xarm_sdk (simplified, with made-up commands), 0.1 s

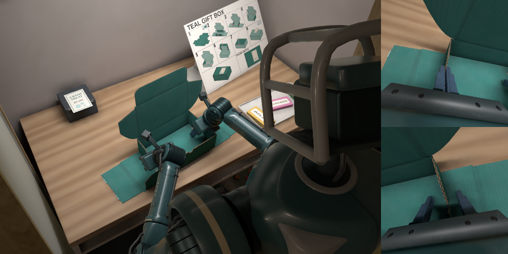R 605 -92 21, 47 10 -88, 20 -98 -1, 54. L 554 133 53, 70 11 -70, 16 -99 0, 2. Base. Camera -182 369 1000, 61 -33 -73, -47 -88 0
right.set_servo_cartesian([605.0, -92.2, 20.8, -179.6, -28.4, 11.1])
right.set_gripper_position(419)
left.set_servo_cartesian([554.2, 133.2, 53.2, -179.9, -45.2, 9.2])
left.set_gripper_position(13)
base.move(0.0, 0.0, 0.0)

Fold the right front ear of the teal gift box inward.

right.set_servo_cartesian([609.9, -91.7, 12.0, -179.3, -28.5, 11.0])
right.set_gripper_position(110)
left.set_servo_cartesian([555.3, 133.6, 49.9, -179.4, -40.1, 8.8])
left.set_gripper_position(0)
